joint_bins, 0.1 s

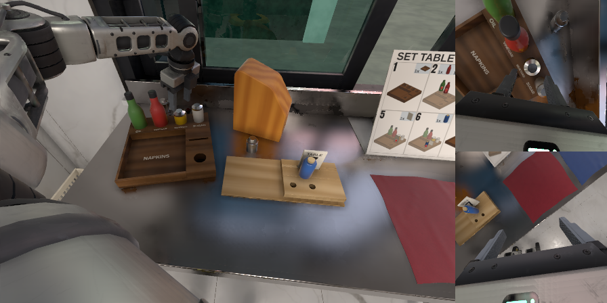R joints 131 72 -112 139 -92 82 -114, 365 -247 255, 43 0 -90, 0 -100 0, 110. L joints 94 61 -103 77 81 -86 108, 490 464 119, -1 24 -97, 100 1 -1, 55. Torso joints 473. Base. Head 32 47. Camera 107 43 476, 58 37 -73, 54 -84 0

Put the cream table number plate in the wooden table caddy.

128 128 128 128 128 128 128 255 127 127 131 139 129 127 127 128 128 128 128 128 128 128
